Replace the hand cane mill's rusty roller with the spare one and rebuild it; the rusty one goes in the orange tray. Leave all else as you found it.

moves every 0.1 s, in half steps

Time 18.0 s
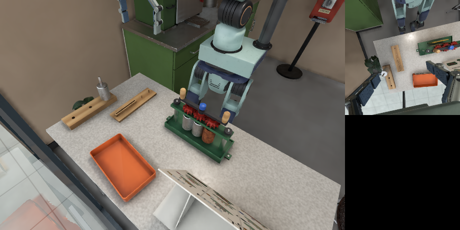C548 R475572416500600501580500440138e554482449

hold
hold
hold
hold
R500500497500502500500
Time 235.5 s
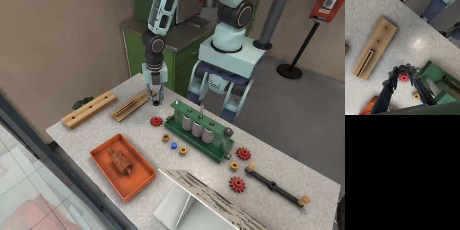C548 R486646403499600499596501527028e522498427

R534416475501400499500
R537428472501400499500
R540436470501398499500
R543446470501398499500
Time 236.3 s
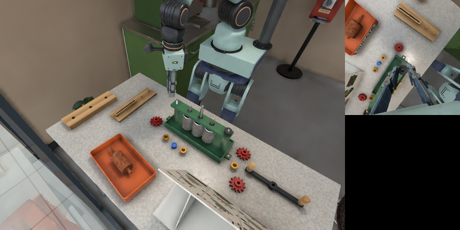C548 R503621391499600500475499597028e539487440

R530498476500400497500
R521512484499408499500
R512520489500418500500e469512504
R506516495500452500500e471510507
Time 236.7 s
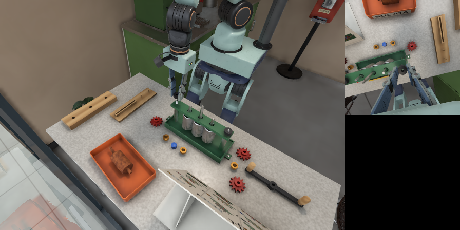C548 R508622387500600500418500558028e535488441

Re483506508
hold
R501500501500500500500
hold
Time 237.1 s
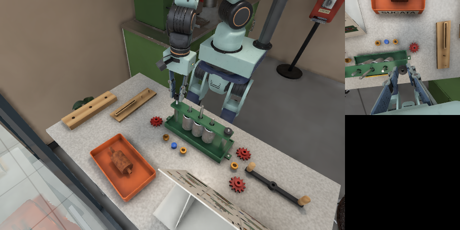C548 R509623387500600500414500552028e533489442

R500500500
hold
R500504500
R501508499
R501516499e480510499
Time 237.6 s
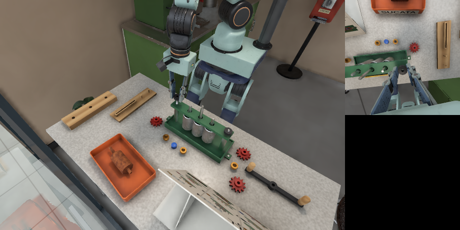C548 R509624387500600500414500552028e532489441

R500522500e473512500
R499516501
hold
hold
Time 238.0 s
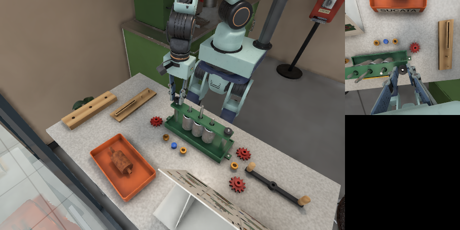C548 R509627386500600500414500552028e529491441

hold
R500510500
R500518500500508500504
R500514500500548500500
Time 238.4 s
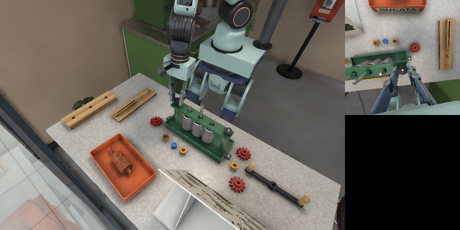C548 R509629387500600500416500554028e528491440

R500506500500592500500
R501506499500614500500
R501506499499618499500
R503506497497616500500
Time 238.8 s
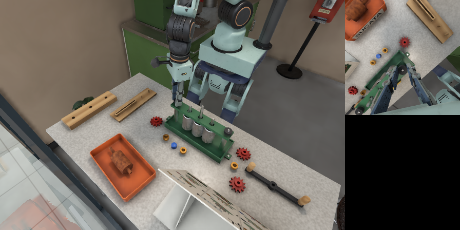C548 R508629387500600500477500597028e532490436

R503506497499616501500
R502506496497616500500
R503506494497618500500
R503504494497618500500
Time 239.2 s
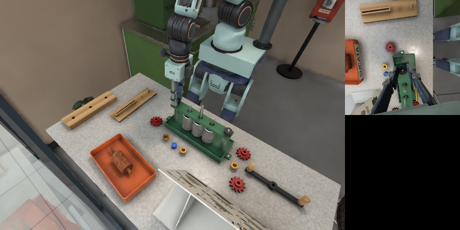C548 R508629387500600500551500586028e537489432

R502504493497618500500
R502504493497618500500
R500504492497616500500
R500504492497616500500
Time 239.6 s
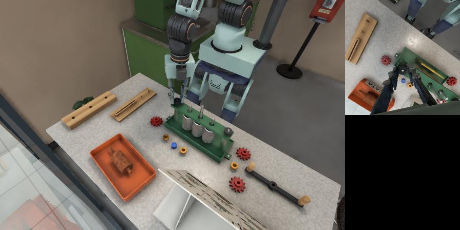C548 R509629388500600501599500516028e541489429

R500504492497618500500
R498504491497618500500
R498504491499618501500
R498504491499618501500
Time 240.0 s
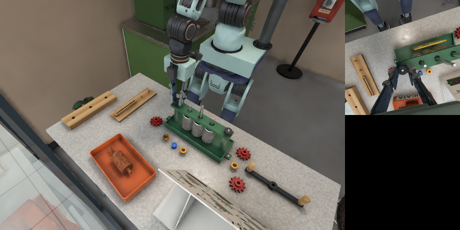C548 R509629388501600501568500427028e545489425

R496504493499618501500
R496504493499616501500
R496504496499616501500
R496504496499620501500
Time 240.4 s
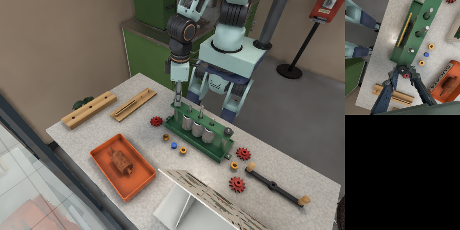C548 R509629387501600501488501401028e549490422

R496506496499618501500
R497504497499618501500
R497504497499618501500
R499506499499618501500
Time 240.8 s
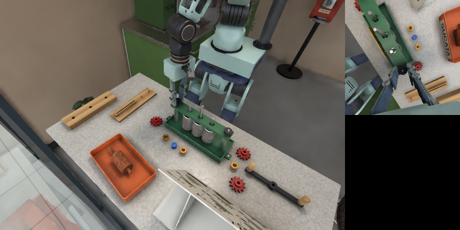C548 R509629387501600500415501447028e554491418

R499506499500616500500
R500506500500618500500
R500506500500618500500
R500506500500618500500
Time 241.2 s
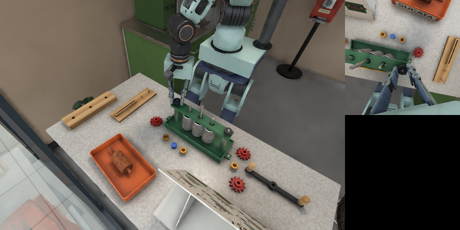C548 R509629387500600500405500531028e560493413

R503506500500610500500
R503506500500570500500
hold
hold
